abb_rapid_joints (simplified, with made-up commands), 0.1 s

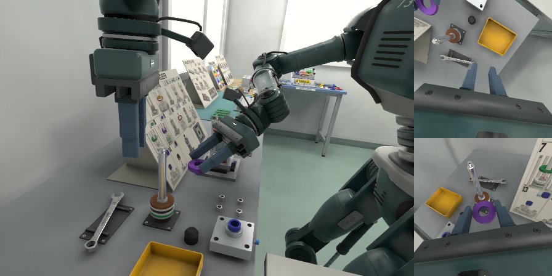R joints 70 7 -102 99 10 -60 -98, 468 151 906, 68 49 -55, 59 -81 1, 47. L joints 99 52 -99 83 -85 89 -138, 525 329 1010, 1 1 -100, -21 98 1, 25. Torso joints 415. Base. Camera 376 608 1143, 16 -92 -37, -98 -20 7
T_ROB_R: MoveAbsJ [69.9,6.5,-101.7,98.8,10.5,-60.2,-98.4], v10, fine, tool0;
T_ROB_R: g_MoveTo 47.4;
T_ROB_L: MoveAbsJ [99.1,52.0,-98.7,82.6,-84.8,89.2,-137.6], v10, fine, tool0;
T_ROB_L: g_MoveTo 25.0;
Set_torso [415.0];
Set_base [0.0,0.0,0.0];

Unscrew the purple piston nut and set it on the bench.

T_ROB_R: MoveAbsJ [64.8,5.6,-104.3,93.3,4.1,-56.4,-95.9], v300, fine, tool0;
T_ROB_R: g_MoveTo 37.8;
Set_base [0.0,-0.1,0.0];
